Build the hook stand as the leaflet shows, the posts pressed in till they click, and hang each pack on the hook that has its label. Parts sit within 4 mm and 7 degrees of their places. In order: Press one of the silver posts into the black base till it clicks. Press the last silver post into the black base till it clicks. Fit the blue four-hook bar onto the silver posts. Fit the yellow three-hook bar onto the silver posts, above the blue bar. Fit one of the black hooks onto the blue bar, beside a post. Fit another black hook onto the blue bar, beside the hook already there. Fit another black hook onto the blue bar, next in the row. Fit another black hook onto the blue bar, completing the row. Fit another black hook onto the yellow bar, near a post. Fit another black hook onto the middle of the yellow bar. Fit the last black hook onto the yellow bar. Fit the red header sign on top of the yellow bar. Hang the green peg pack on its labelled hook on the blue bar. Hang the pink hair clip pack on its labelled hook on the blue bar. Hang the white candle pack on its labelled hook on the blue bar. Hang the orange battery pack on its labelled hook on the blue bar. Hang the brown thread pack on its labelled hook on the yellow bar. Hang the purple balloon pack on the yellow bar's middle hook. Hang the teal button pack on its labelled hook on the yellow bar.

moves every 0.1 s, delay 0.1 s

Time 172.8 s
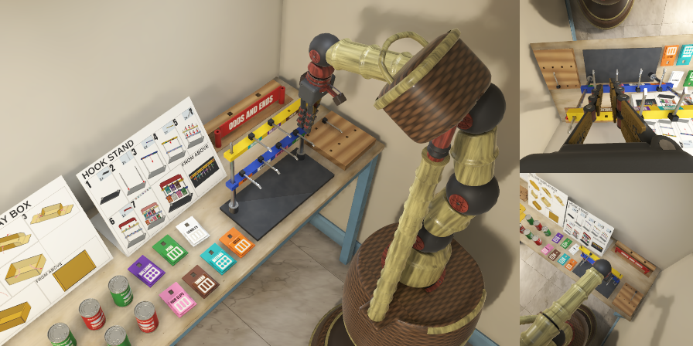C551 R539802540492600506431499427014e611705461

R528533531
R526533533
R524533534501500500500
R523532535
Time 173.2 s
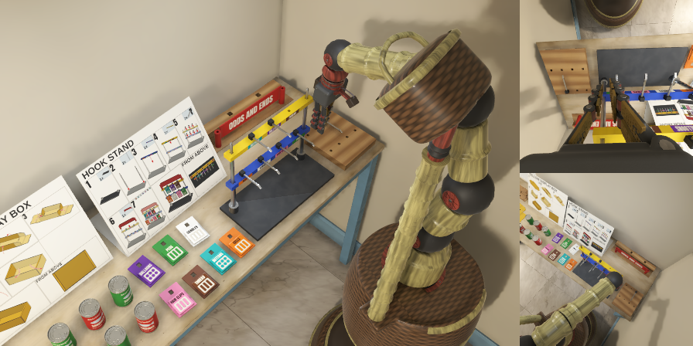C551 R549815551492600506431499427014e608706466

R521532536
R519532538
R518532539
R518532539
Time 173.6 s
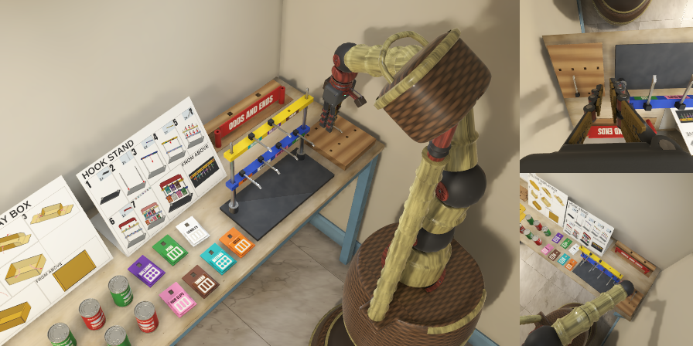C551 R557829567492599506431499427014e603710480

R518531539
R517530537
R515527533
R513522528
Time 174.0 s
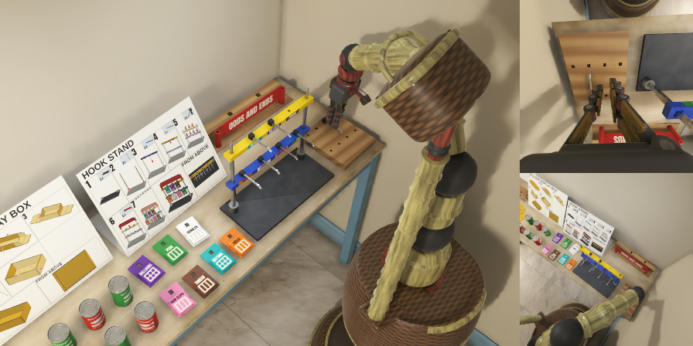C551 R565842583492599506431499427014e600716496

R509515520
R506509513
R502504506
hold
